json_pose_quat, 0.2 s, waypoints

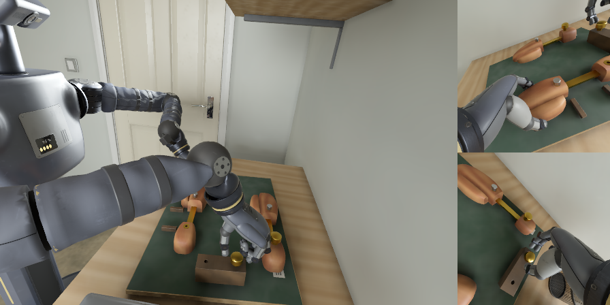R 642 -184 88, -17 -2 -98, 98 13 -17, 36, tips 15 21 124, 24 72 125, 7 72 125, -10 40 66, -22 39 60. L 493 93 32, 2 -34 -94, -100 -5 0, 77, tips 15 -3 125, 24 -96 126, 6 -94 126, -10 -43 56, -22 -42 51. Base. Camera 616 -517 461, -3 91 -41, 99 7 8
{"right": {"position": [0.642, -0.184, 0.088], "rotation": [0.057, -0.658, -0.748, 0.065], "gripper": 0.036, "thumb": [0.015, 0.021, 0.124], "index": [0.024, 0.072, 0.125], "middle": [0.007, 0.072, 0.125], "ring": [-0.010, 0.040, 0.066], "little": [-0.022, 0.039, 0.060]}, "left": {"position": [0.493, 0.093, 0.032], "rotation": [0.118, 0.713, -0.680, 0.123], "gripper": 0.077, "thumb": [0.015, -0.003, 0.125], "index": [0.024, -0.096, 0.126], "middle": [0.006, -0.094, 0.126], "ring": [-0.010, -0.043, 0.056], "little": [-0.022, -0.042, 0.051]}, "base": [0.000, 0.000, 0.000]}

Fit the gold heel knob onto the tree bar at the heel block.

{"right": {"position": [0.641, -0.184, 0.086], "rotation": [0.056, -0.659, -0.748, 0.064], "middle": [0.007, 0.073, 0.125], "little": [-0.021, 0.039, 0.060]}, "left": {"rotation": [0.119, 0.713, -0.680, 0.122], "gripper": 0.062, "thumb": [0.016, -0.020, 0.125], "index": [0.024, -0.090, 0.127], "middle": [0.006, -0.084, 0.125], "little": [-0.021, -0.042, 0.051]}}
